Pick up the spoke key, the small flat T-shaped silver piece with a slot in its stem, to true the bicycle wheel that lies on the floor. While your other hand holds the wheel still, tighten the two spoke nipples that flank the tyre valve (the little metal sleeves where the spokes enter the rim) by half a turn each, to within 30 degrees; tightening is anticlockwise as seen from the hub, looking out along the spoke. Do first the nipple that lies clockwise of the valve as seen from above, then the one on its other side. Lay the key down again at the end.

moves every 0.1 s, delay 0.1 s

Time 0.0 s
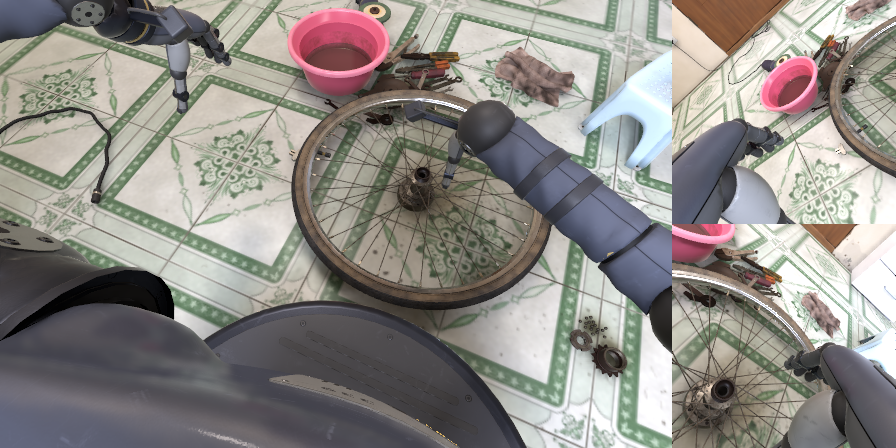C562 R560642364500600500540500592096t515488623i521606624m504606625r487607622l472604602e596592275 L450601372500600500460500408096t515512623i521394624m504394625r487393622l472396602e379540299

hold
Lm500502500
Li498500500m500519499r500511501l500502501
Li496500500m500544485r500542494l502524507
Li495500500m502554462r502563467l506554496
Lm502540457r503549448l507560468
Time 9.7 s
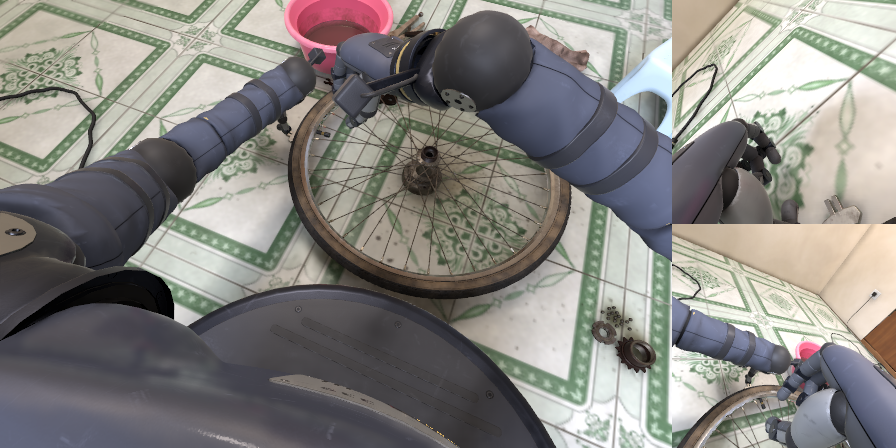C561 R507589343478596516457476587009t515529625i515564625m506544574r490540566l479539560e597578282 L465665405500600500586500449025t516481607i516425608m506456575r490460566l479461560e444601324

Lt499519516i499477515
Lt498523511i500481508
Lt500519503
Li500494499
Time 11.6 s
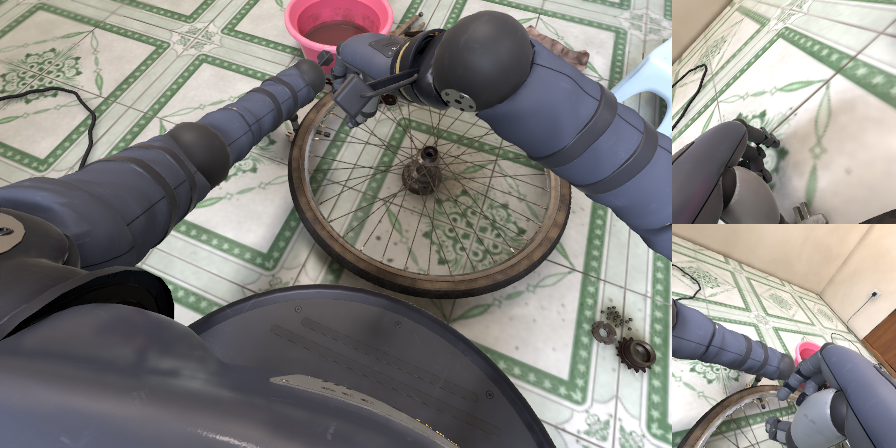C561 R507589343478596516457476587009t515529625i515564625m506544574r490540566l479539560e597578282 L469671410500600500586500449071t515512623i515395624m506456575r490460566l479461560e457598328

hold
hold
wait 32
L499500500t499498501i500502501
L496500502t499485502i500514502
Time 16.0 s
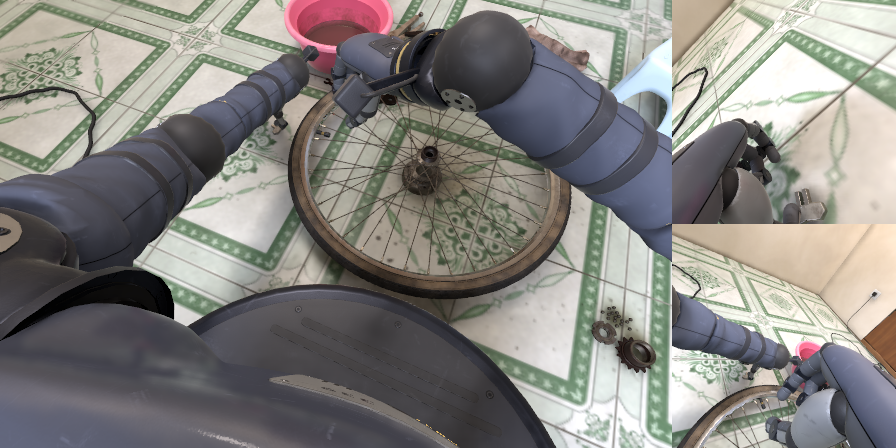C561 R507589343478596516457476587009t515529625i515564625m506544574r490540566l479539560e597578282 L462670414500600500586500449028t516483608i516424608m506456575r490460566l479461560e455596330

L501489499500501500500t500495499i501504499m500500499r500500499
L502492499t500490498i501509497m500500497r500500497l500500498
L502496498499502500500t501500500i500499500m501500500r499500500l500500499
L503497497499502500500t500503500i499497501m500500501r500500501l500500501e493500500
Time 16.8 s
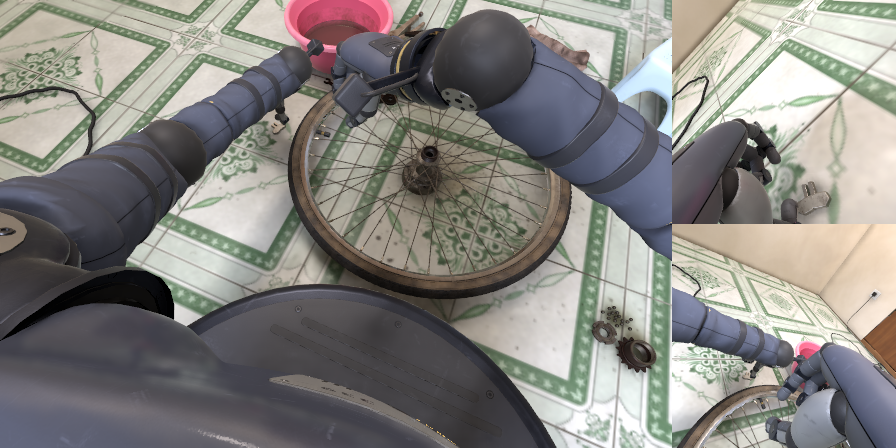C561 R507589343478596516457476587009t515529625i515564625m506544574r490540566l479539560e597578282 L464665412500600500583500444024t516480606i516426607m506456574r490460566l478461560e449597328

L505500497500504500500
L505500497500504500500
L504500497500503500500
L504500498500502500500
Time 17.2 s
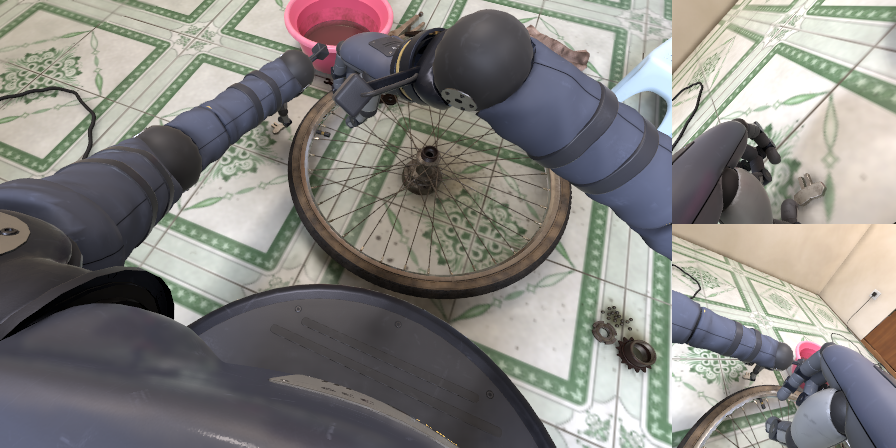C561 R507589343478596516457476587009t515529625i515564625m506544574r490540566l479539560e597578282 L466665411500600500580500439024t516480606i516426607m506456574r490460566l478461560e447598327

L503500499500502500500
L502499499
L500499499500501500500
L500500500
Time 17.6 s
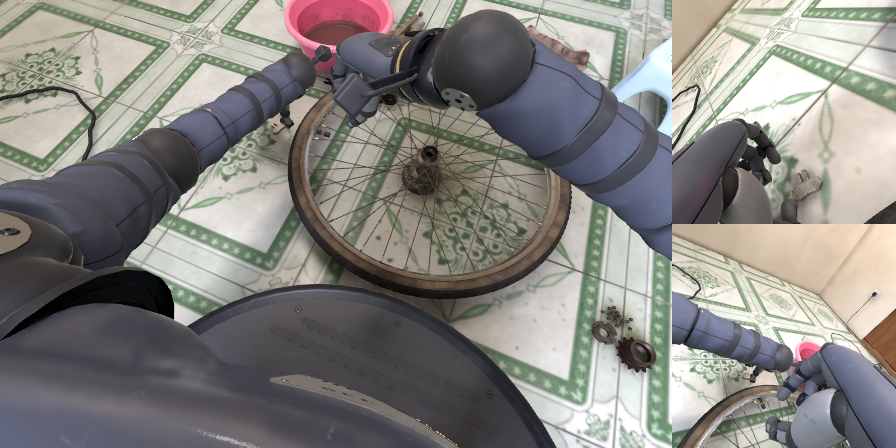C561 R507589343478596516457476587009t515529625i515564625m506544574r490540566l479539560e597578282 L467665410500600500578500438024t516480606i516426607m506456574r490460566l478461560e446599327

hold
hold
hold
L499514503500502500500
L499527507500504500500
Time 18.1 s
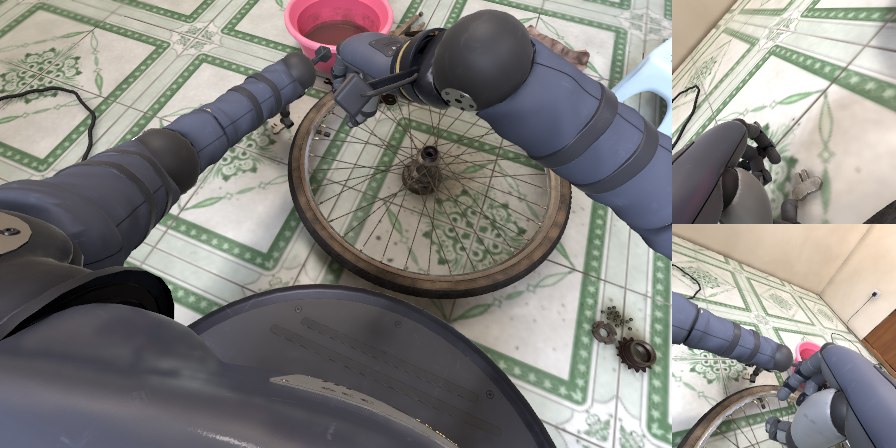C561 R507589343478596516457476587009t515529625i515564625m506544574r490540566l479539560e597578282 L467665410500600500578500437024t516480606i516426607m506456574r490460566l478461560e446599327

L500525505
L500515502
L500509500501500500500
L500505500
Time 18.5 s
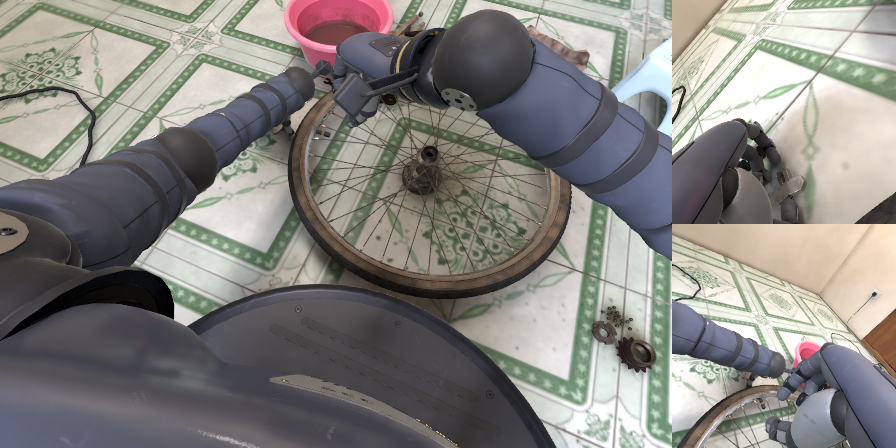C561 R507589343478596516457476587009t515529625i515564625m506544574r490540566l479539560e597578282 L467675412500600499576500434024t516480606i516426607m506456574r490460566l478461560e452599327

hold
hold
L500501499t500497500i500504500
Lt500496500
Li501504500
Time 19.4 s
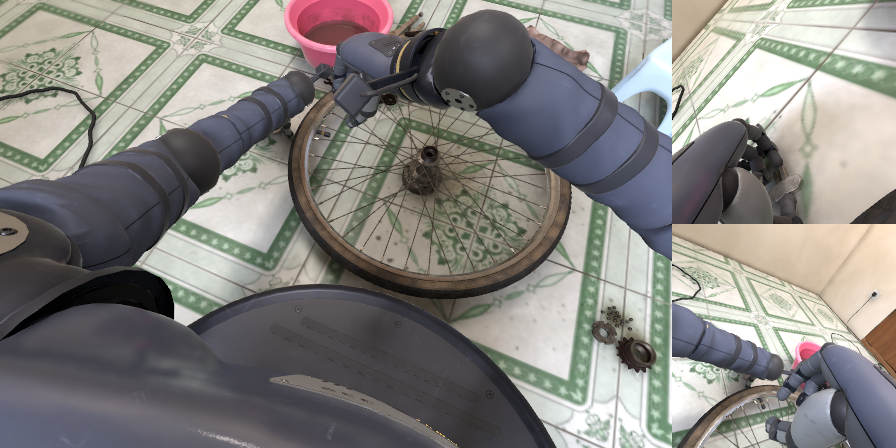C561 R507589343478596516457476587009t515529625i515564625m506544574r490540566l479539560e597578282 L467676412500600500576500434016t517475607i518432608m506456574r490460566l478461560e453599327

Lt500501500i499500500
Lt500499499i500502499m500500499r500500499
Lt500497499i501503499m500500497r500500497l501500497
hold
Lt500497499i501504499m500500497r500500497
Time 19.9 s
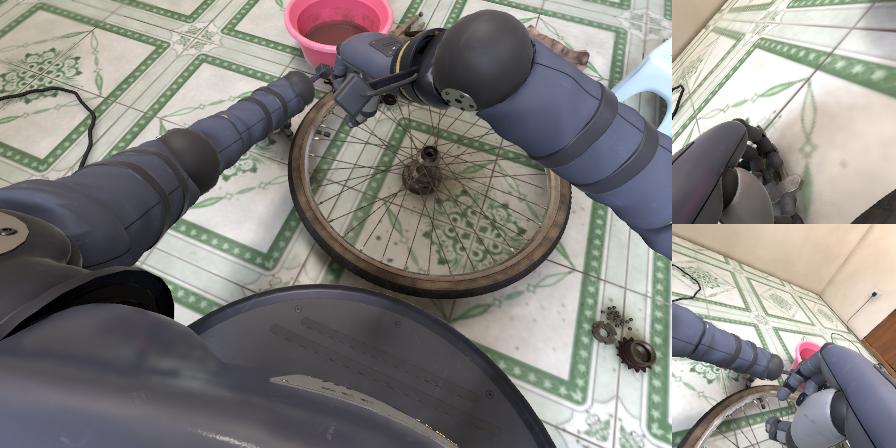C561 R507589343478596516457476587009t515529625i515564625m506544574r490540566l479539560e597578282 L467676412500600500576500434014t517474606i518434607m506456573r490460565l479461559e453599327

Lt500497499m500500497r500500497l500500498
Li500505499m500500497r500500497l500500498
Lm500500497r500500497l500499498
L500500500
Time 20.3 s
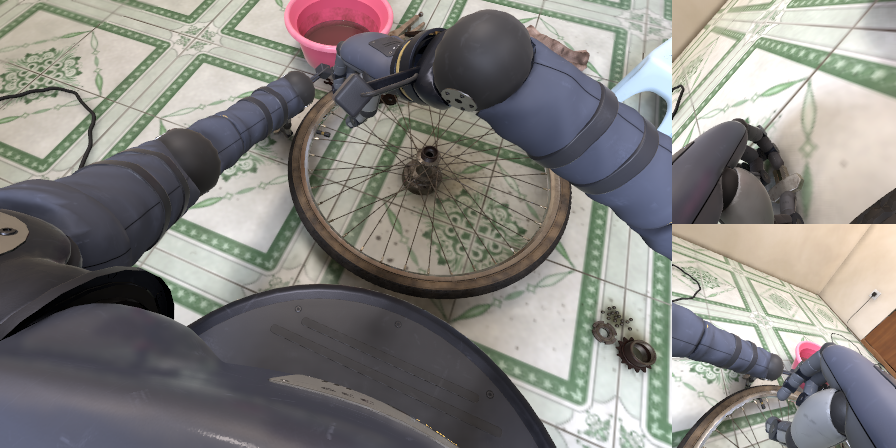C561 R507589343478596516457476587009t515529625i515564625m506544574r490540566l479539560e597578282 L467676412500600500576500434013t517473606i518434607m506456569r490460561l479461555e453599327

L500497500m500500497r500499498l500499498
L500493500
L500490500
L500487500m500499499r499499499l500499499
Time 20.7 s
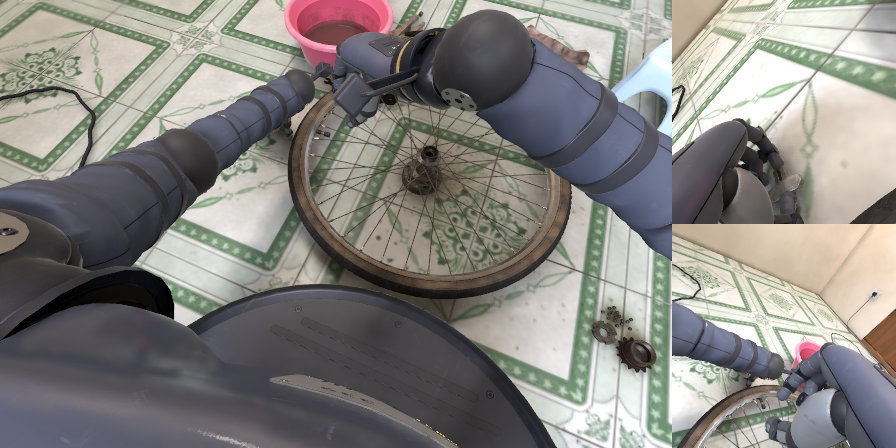C561 R507589343478596516457476587009t515529625i515564625m506544574r490540566l479539560e597578282 L467674412500600500575500434013t517473607i517434608m506456566r490459559l479460553e452599327

L501480498
L503472495
L504462492e477496500
L506454489
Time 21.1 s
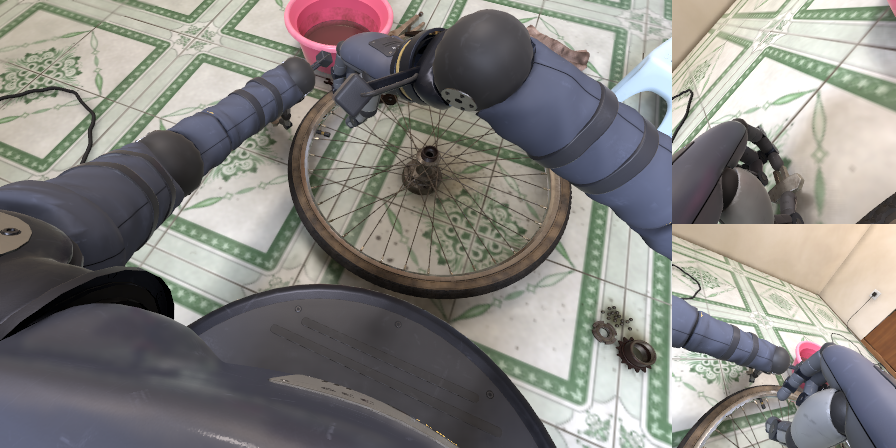C561 R507589343478596516457476587009t515529625i515564625m506544574r490540566l479539560e597578282 L468666411500600500576500435014t517473607i517434608m506455565r490458558l478459552e446599326

L507450488499501499500
L508451487499502497500
L508455484498506494500
L509461480498509491500
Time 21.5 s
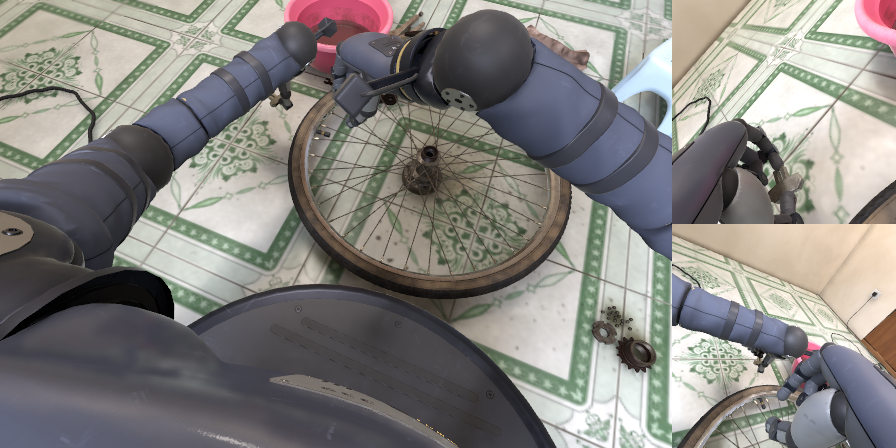C561 R507589343478596516457476587009t515529625i515564625m506544574r490540566l479539560e597578282 L471645406502600500575499433014t517473607i517434608m506455565r490458558l478459552e437597326

L510472480497511489500e475495494
L509483482497513488500
L508489483497513487500
L509492483497513487500
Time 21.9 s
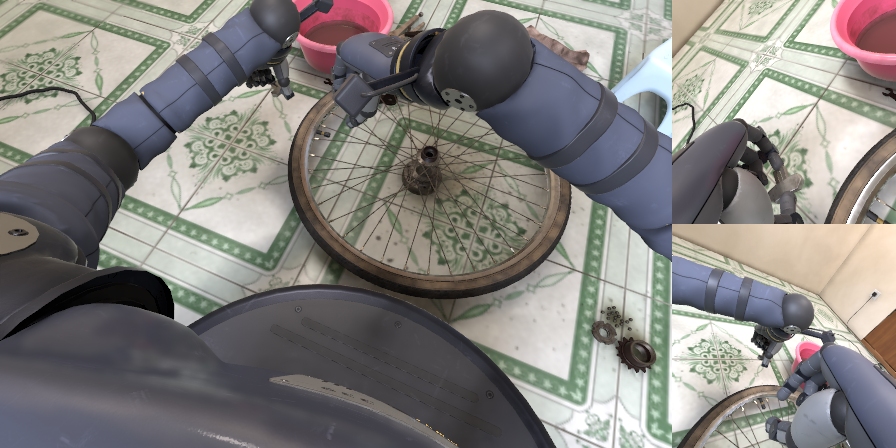C561 R507589343478596516457476587009t515529625i515564625m506544574r490540566l479539560e597578282 L476632396519598495559485421014t517473607i517434608m506455565r490458558l478459552e423595322

L509493484497513487500
L508493484497513487500
L508493484497513487500
L508493484498513488500
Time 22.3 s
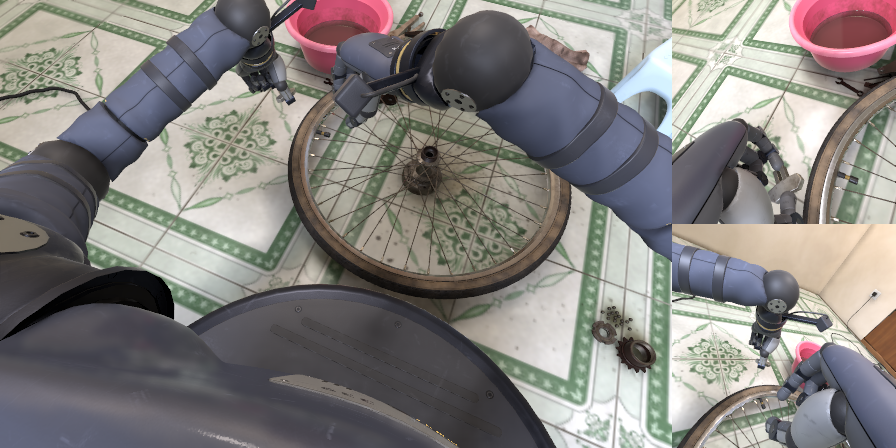C561 R507589343478596516457476587009t515529625i515564625m506544574r490540566l479539560e597578282 L480629389534593487541473413014t517473607i517434608m506455565r490458558l478459552e417596318

L508493484498513488500
L508493484497513487500
L509494484497513487500
L509494484498513487500
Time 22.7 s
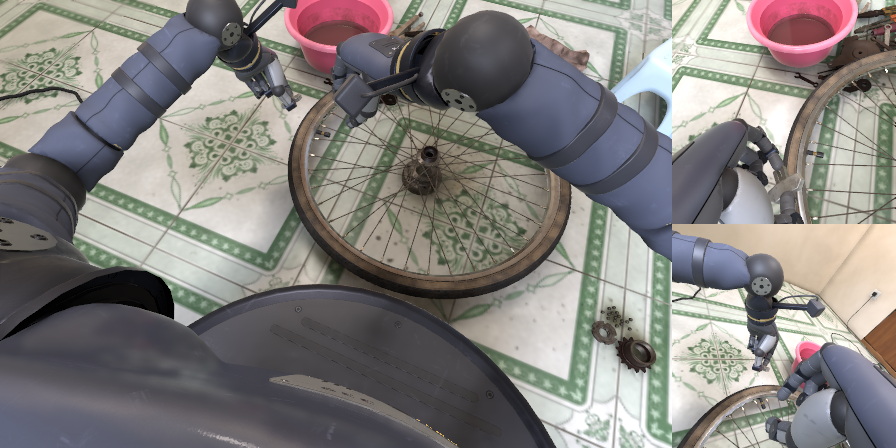C561 R507589343478596516457476587009t515529625i515564625m506544574r490540566l479539560e597578282 L484625382547585475517464408014t517473607i517434608m506455565r490458558l478459552e411596314

L508493484498513487500
L509493484497513488500
L509494485497513488500
L509494485497512487500
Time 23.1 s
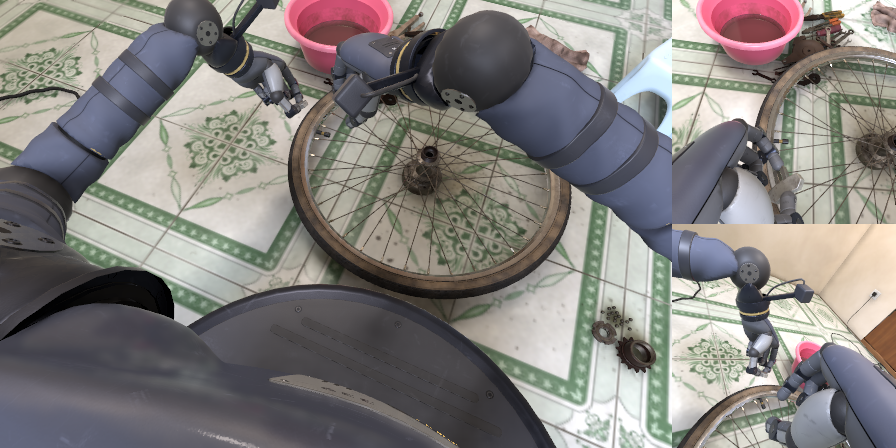C561 R507589343478596516457476587009t515529625i515564625m506544574r490540566l479539560e597578282 L488622374555574462491460409014t517473607i517434608m506455565r490458558l478459552e408597310

L509494484497512487500
L510494484498513488500
L510493484498513487500
L510494484497513487500
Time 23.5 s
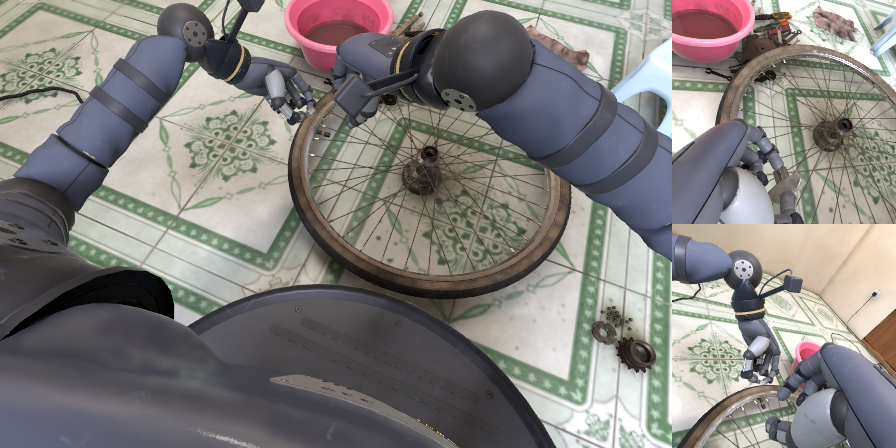C561 R507589343478596516457476587009t515529625i515564625m506544574r490540566l479539560e597578282 L493619366560561448466461414014t517473607i517434608m506455565r490458558l478459552e409600307

L510494484497513488500
L510494484498513488500
L510494484498513487500
L510494484497513487500
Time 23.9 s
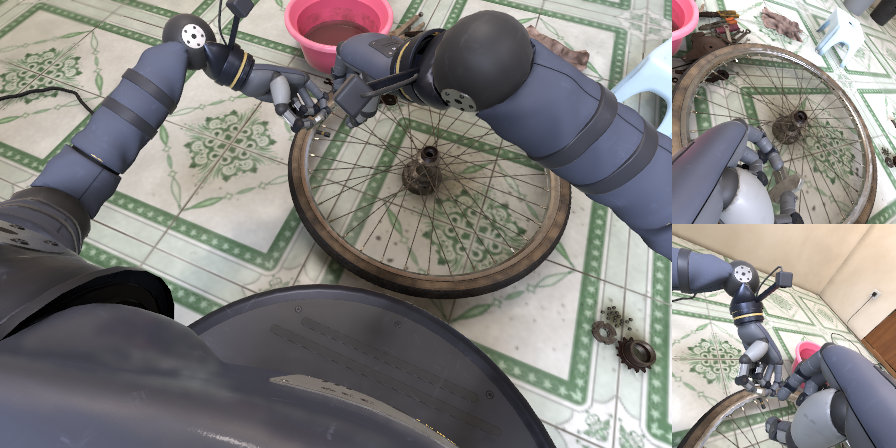C561 R507589343478596516457476587009t515529625i515564625m506544574r490540566l479539560e597578282 L497616359559548435443467425014t517473607i517434608m506455565r490458558l478459552e412603306

L510493485497513488500
L511494484497513488500
L511494484498513488500
L511494485498512488500t499498499i501505498r500499500
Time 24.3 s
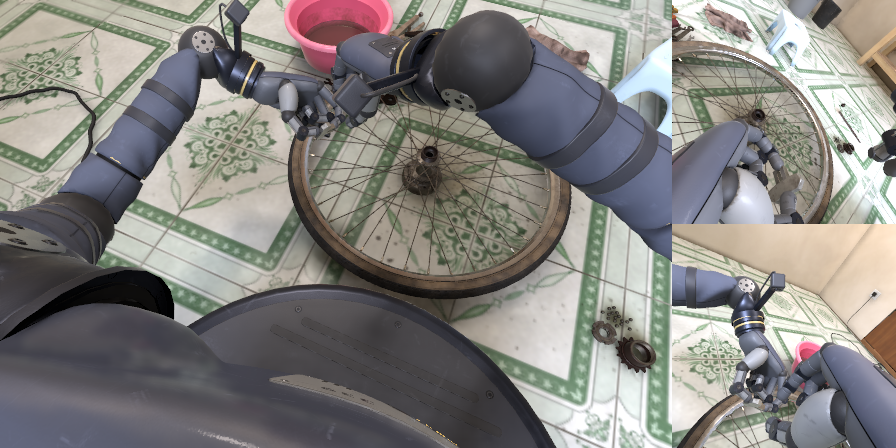C561 R507589343478596516457476587009t515529625i515564625m506544574r490540566l479539560e597578282 L501612351552534422424476439014t517473607i517434608m506455565r490458558l478459552e419607307

L509495487498510490500
L506497490498507493500
L503498495499504496500
hold
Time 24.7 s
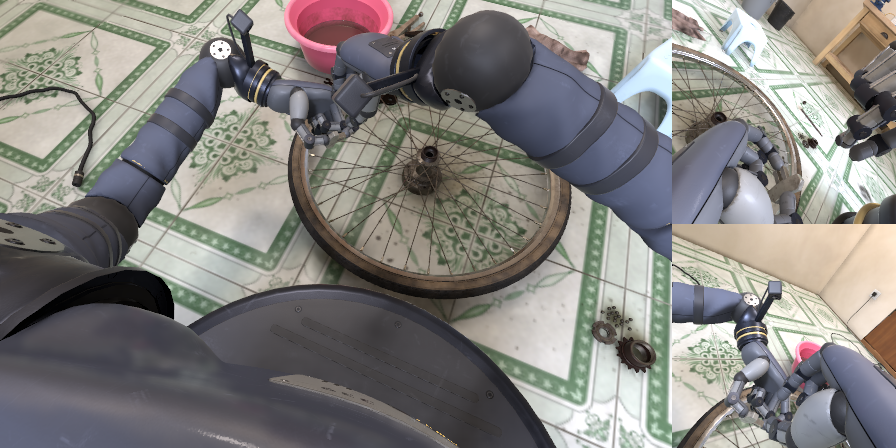C561 R507589343478596516457476587009t515529625i515564625m506544574r490540566l479539560e597578282 L505610345544524414413487452014t517473607i517434608m506455565r490458558l478459552e425610307

hold
R497508500500501499500
R493517501499502498500
R493521503
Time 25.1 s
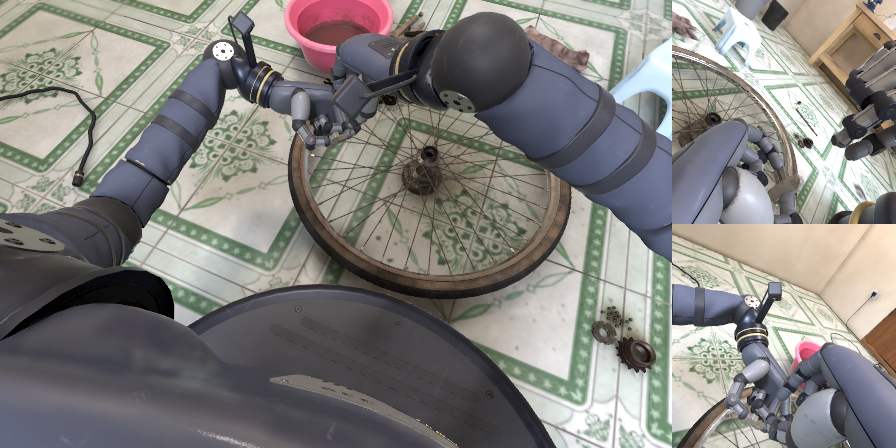C561 R507591343479596516457476587009t515529625i515564625m506544574r490540566l479539560e597578282 L505610345543524413412488453014t517473607i517434608m506455565r490458558l478459552e425610307

R495520504
R496519503
R497516502
R498513502
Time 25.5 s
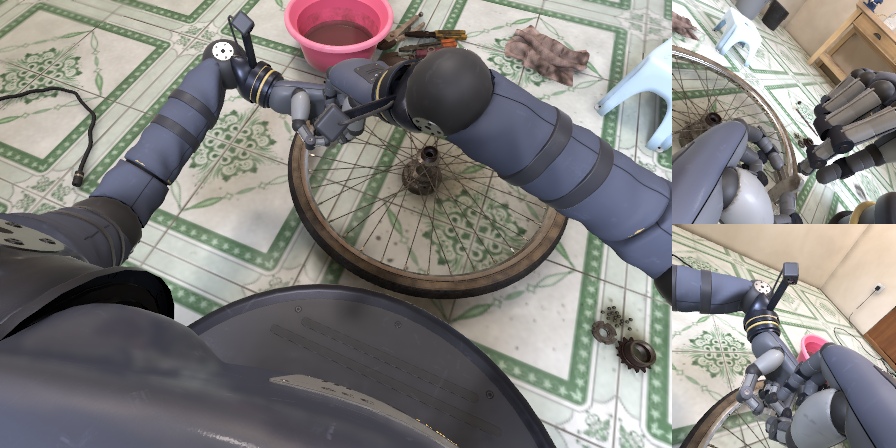C561 R504600344480597515458477588009t515529625i515564625m506544574r490540566l479539560e594583282 L505610345543524413412488453014t517473607i517434608m506455565r490458558l478459552e425610307

R498509501
R499504501
R500501500
R500500500
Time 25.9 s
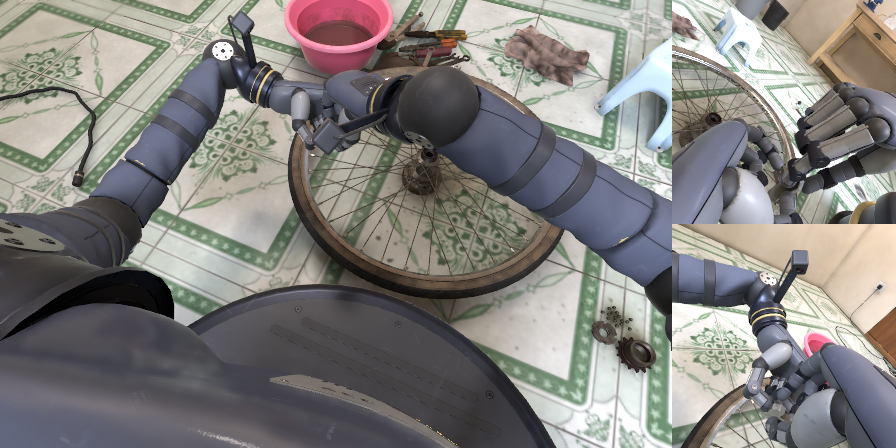C561 R503604345480597515458477588009t515529625i515564625m506544574r490540566l479539560e593585281 L505610345543524413412488453014t517473607i517434608m506455565r490458558l478459552e425610307

hold
Rt500505500i500496500
Rt500506500i500495500
Ri500495500
Rt500505500i501495500
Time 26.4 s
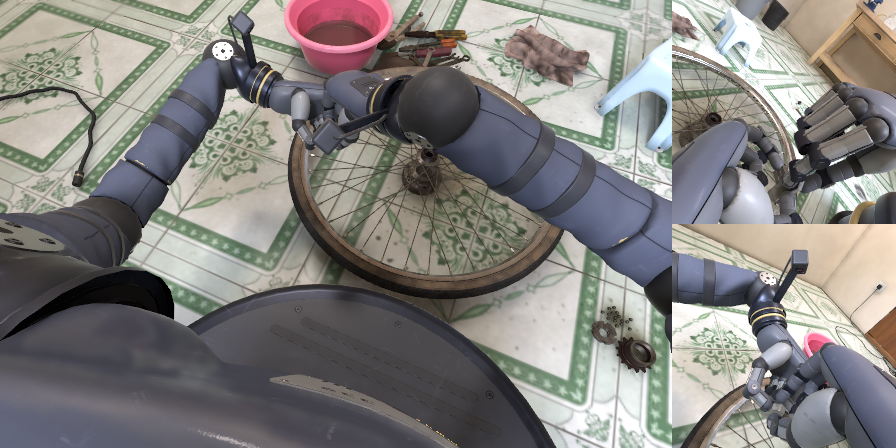C561 R503604345480597516458477588003t515534625i516560626m506544574r490540566l479539560e593585281 L505610345543524413412488453014t517473607i517434608m506455565r490458558l478459552e425610307

Rt500505500i501495500
Rt500505500i501494500
Rt500502499i500497499
Rt501507497i501493497m500500499r500500499l500500499
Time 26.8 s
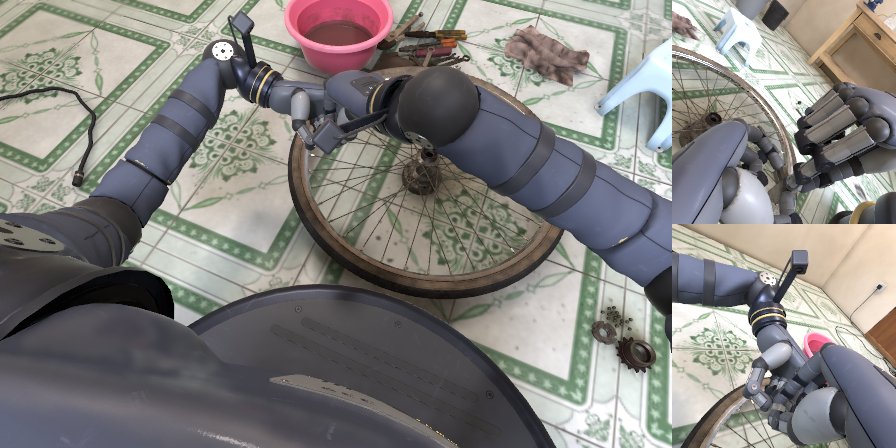C561 R503604345480597516458477588000t515536625i516556626m506544574r490540566l479539560e593585281 L505610345543524413412488453014t516473607i517434608m506455565r490458558l478459552e425610307

Rt501511496i501490496m500500497r500500497l500500497 L500499500
Ri502490496
Rm500500497r500500497l501500497
Rm500500497r500500497
Rm500500497r500500497l501501498
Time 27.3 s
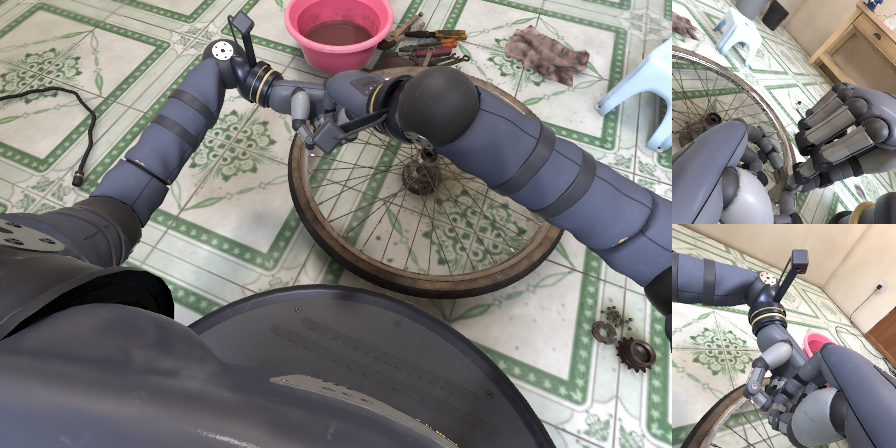C561 R503604345480597516458477588000t515537624i517555625m506544571r490540563l479539556e593585281 L505610345543524413412488453014t517473607i518434608m506455565r490458558l478459552e425610307

hold
Rm500500497r500500497l500500498
Lt500498499
Rm500500497r500501497l500500498 Lt500500503i499501505
Lt501508512i498488515m500501503r500500501
Ri501491497m500500497l500501499 Lt500524517i497470516m500501505r500500502l501501502
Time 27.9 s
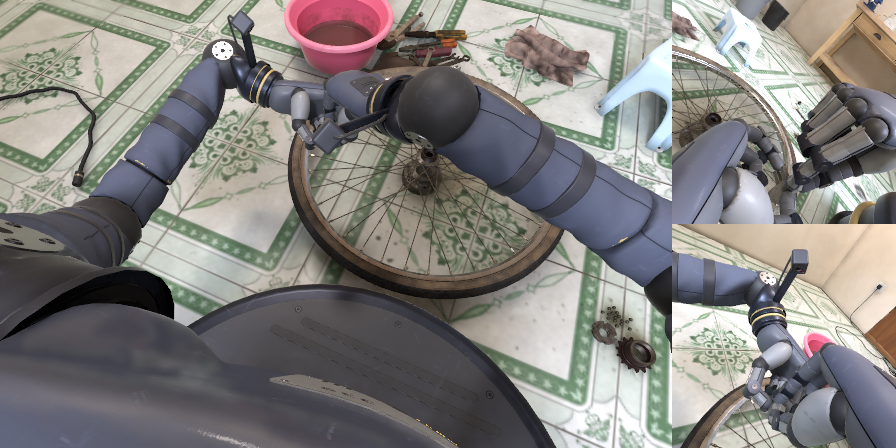C561 R503604345480597516458477588000t515537624i517555625m506544566r491540558l479540553e593585281 L505610345543524413412488453014t516474608i517434609m506455565r490458558l478459552e425610307

Rr499501499l500501499 Lt497532512i499464508m500500506r501503504l501502503
Lt501528504m500500506r500501504l501502506
Lt500515499m500500505l500501505
Rm500501499r500501499l500501499 Lt500506499i501497500r500500502
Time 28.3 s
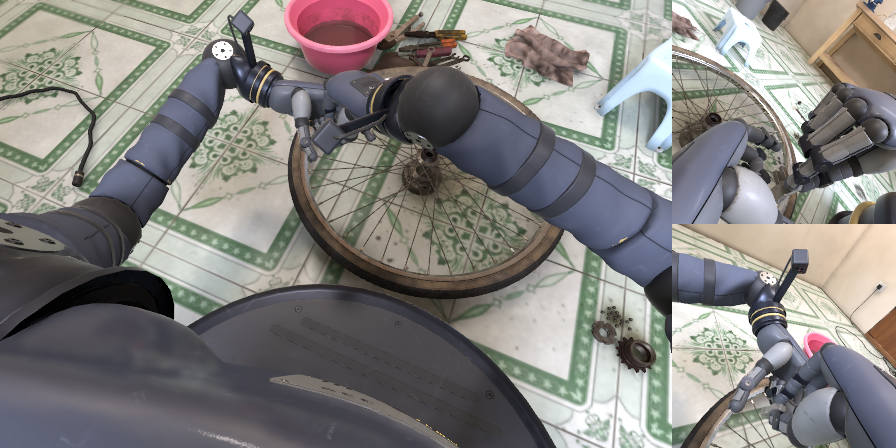C561 R503604345480597516458477588000t515537624i516556625m506544563r490542557l478541552e593585281 L505610345543524413412488453064t515506624i515397624m506456571r490460562l479461556e425610307

Li500499500r500500502l500500502
Lr500500502
L499500502t499496501i499503501r500500502
L494497511t500487501i500511501
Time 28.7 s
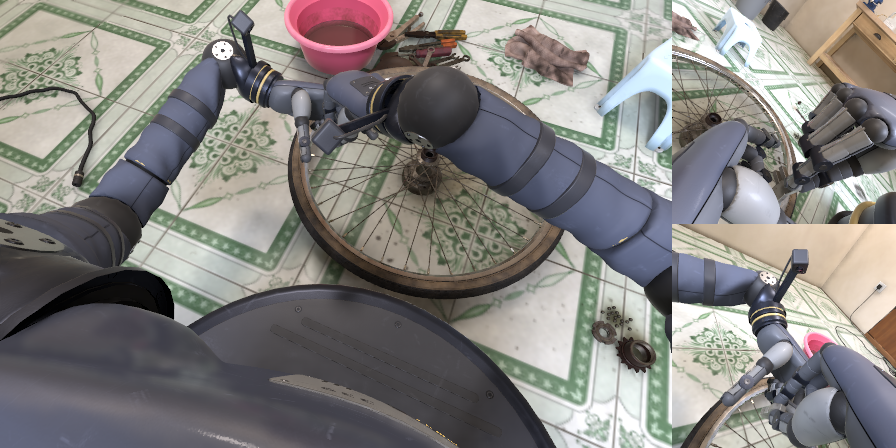C561 R503604345480597516458477588000t515537624i516556625m506545563r490542556l478542551e593585281 L505610345543524413412488453071t516512623i515395624m506456574r490459564l479461560e425610307

R501500500 L490493521501500500500t499485501i500512501
R503500500497500503500 L489489525505502498500t500488500i500512500
R506500500493501506500 L491487522510504495500t500489500i500512500
R510500501490501509500 L498488511513505493500t500488500i500513500
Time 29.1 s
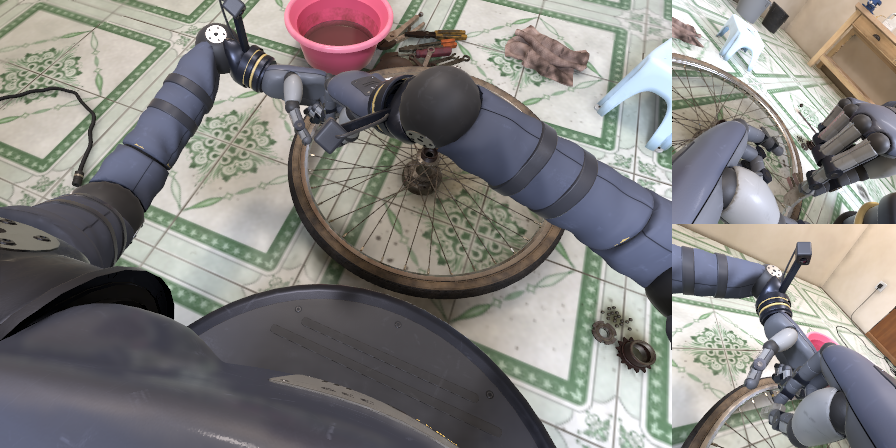C561 R504604344479597514458478588000t515537624i516556625m506545563r490543556l478542551e594585280 L501607352542526413412491454049t515496625i515408625m506456574r490459566l479461560e427607313

R511500501488501511500 L504490500515506493500t500488500i500512500
R512500501486502512500 L506491495516506492500t500490500i500512500
R512499501486502513500 L506491494515506492500t500491500i500512500
R513500501486501513500 L506491494515506492500t500491500i500511500
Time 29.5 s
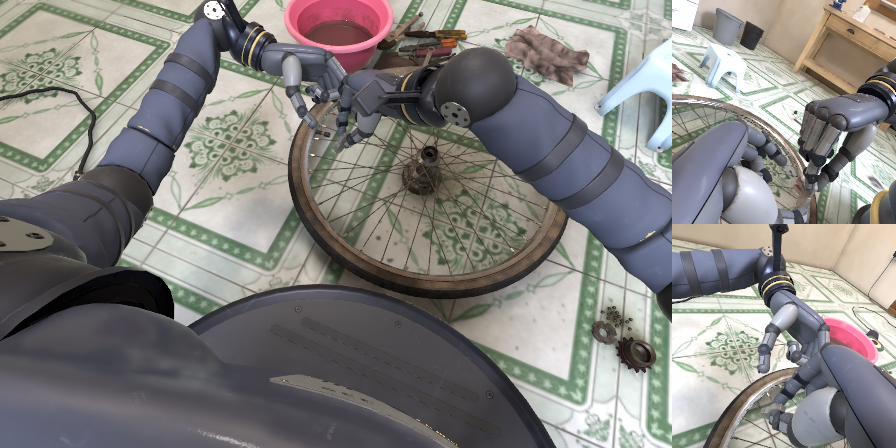C561 R508604344464593497463488592000t515537624i516556625m506545563r490543556l478542551e597587278 L502603355539540417408510462027t515483625i515424625m506456574r490459566l479461560e430605316

R512501501487501512500 L506491495515506492500t500491500i500505500
R512501501487502512500e506503494 L506491495515506492500t500496500i500504500
R512502501486502512500 L506491494515506492500t500500499i500502500
R512502501486501512500 L506491494515505492500t500496499i500507499m500500499r500500499l500500499
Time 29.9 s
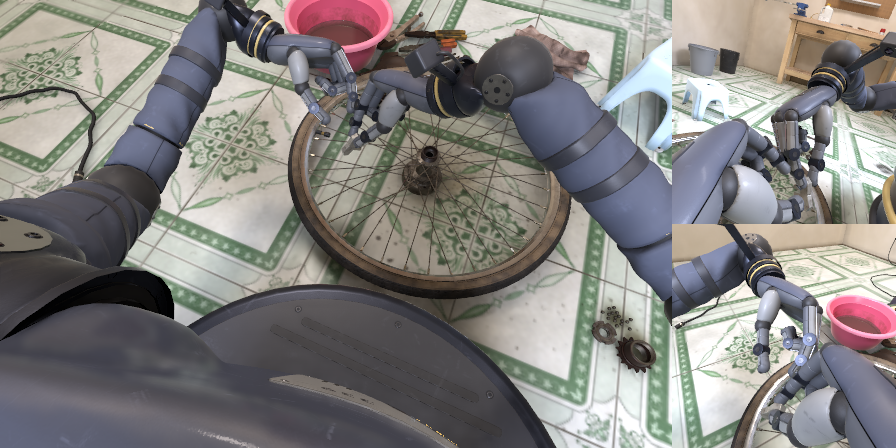C561 R512604344446582480466501594000t515537624i516556625m506545563r490543556l478542551e599589274 L504600352537554425408529475013t515473625i515434626m506456574r490459566l479461560e432605317

R511501500487501512500 L506491494515505492500t500497500i500501500m500501500r500500501l501500500
R512501500487502512500 L505492494515506492500t500496499i500503499m500500499r500501500l500500499
R512502500486502512500t503510497r500501500 L505492494515506492500t500500501i500498500m500500501r500500501l501500500
R512502500486501512500 L506491494515506492500t500501500
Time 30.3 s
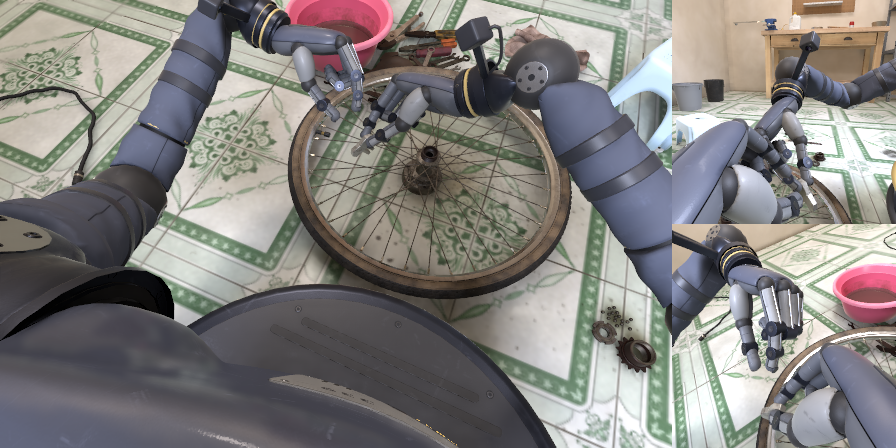C561 R517604344432565466467514593000t515538624i516556625m506545563r490543556l478542551e600591272 L507596350539566435411544492008t515470624i515438625m506457574r490460566l479461559e434606317

R511502500487501512500 L506491494516506492500
R511503500487502512500 L505492494516506492500
R511502500486502512500 L505492493515506492500
R511502500486501512500 L505492494515506492500
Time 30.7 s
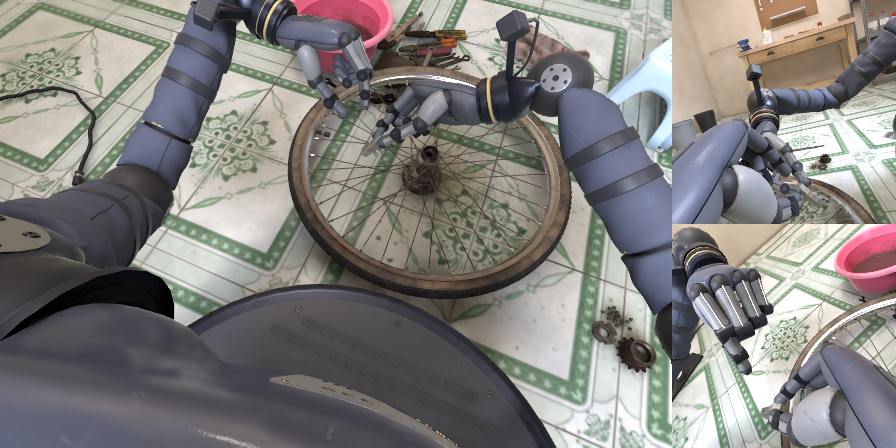C561 R522604343421543457465527590000t515537624i516556625m506545563r490543556l478542551e599595270 L509593348542575449417554512009t515471624i516437625m506456575r490460566l479461559e436606318

R510502499487501512500 L505492494515506492500
R510503499487501512500 L505492493515506492500
R511503499486501512500 L505492493515506492500
R511503499486502512500 L505493494515506492500
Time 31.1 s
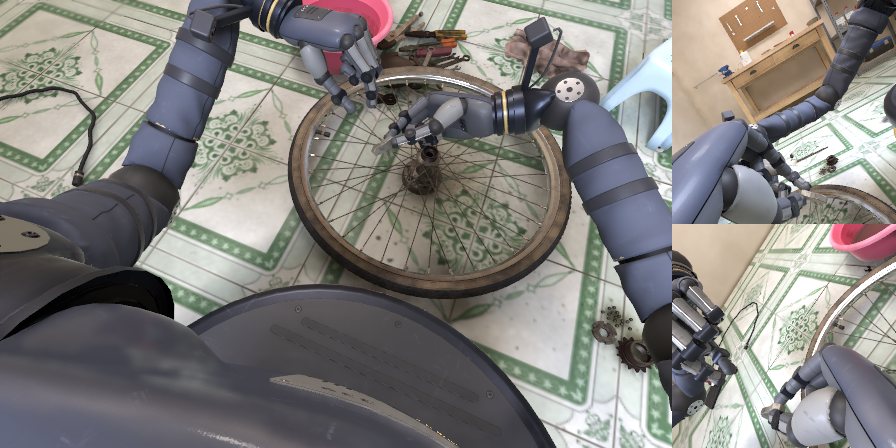C561 R526604343414518452461538584000t515538624i516556625m506545563r490543556l478542551e597598268 L512589346548580463426559532010t515471624i516436625m506456575r490460566l479461559e438606318

R511503499487502512500 L505493494515506492500
R510502499487501512500 L505492494515506492500
R510502499486501512500 L506494493515506492500
R510502499486502512500 L512503493514505493500
